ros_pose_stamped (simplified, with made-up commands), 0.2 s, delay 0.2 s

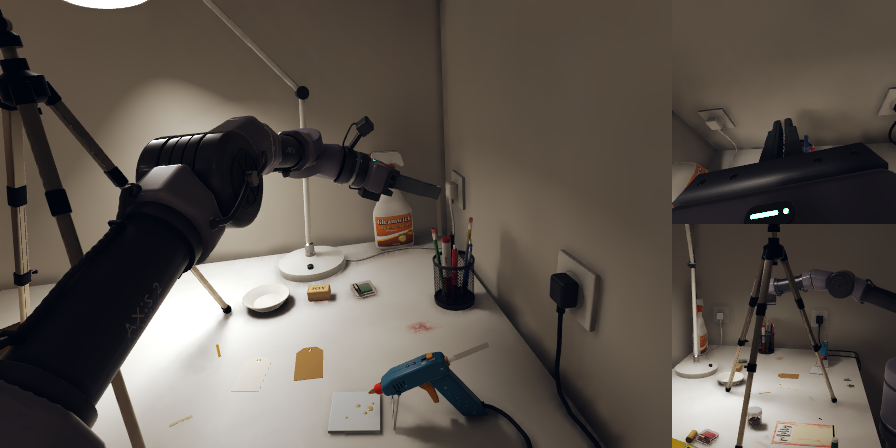R 776 184 241, 73 -53 -43, -58 -81 2, 6. Camera 111 -221 480, 66 67 -35, 67 -73 -12
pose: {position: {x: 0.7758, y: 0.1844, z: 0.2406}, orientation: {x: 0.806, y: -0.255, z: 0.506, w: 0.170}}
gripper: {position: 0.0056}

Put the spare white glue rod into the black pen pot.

pose: {position: {x: 0.7777, y: 0.1858, z: 0.1909}, orientation: {x: 0.806, y: -0.256, z: 0.507, w: 0.167}}
gripper: {position: 0.0003}
